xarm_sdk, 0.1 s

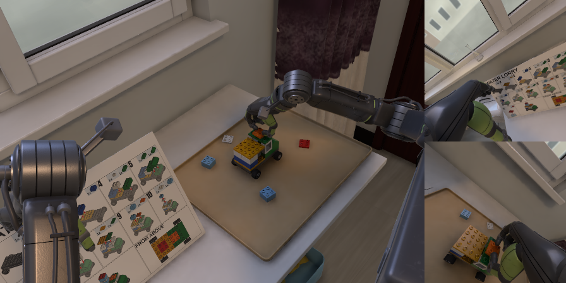R 494 -340 108, -1 -1 -100, 97 -23 0, 8, tips 17 31 107, 18 62 108, 6 45 63, -10 43 57, -22 42 52. L 533 249 365, 0 0 -100, -100 0 0, 96, tips 15 12 123, 21 -106 124, 4 -106 125, -13 -107 122, -28 -104 102. Base. Camera 116 385 835, 45 -59 -67, -84 -53 -9
right.set_servo_cartesian([494.1, -339.8, 108.2, -179.8, 0.4, 76.5])
right.set_gripper_position(69)
right.move_thumb(17.5, 30.8, 106.8)
right.move_index(17.8, 62.3, 108.0)
right.move_middle(6.4, 45.0, 63.4)
right.move_ring(-10.4, 42.5, 56.9)
right.move_little(-21.9, 41.5, 51.5)
left.set_servo_cartesian([532.6, 248.9, 365.4, 179.9, 0.0, -90.0])
left.set_gripper_position(850)
left.move_thumb(15.1, 12.0, 123.1)
left.move_index(21.1, -105.6, 124.2)
left.move_middle(4.0, -106.2, 125.3)
left.move_ring(-12.5, -106.9, 121.5)
left.move_little(-28.1, -104.4, 102.2)
base.move(0.0, 0.0, 0.0)

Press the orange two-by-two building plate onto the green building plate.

right.set_servo_cartesian([494.3, -339.7, 106.4, -179.9, 0.2, 77.2])
right.set_gripper_position(0)
right.move_thumb(17.5, 36.3, 104.8)
right.move_index(18.8, 56.3, 104.9)
right.move_middle(6.4, 45.0, 63.5)
right.move_ring(-10.4, 43.5, 55.9)
right.move_little(-21.5, 41.3, 50.7)
left.set_servo_cartesian([532.5, 248.9, 365.5, 179.8, 0.0, -90.0])
base.move(-0.1, 0.0, 0.0)
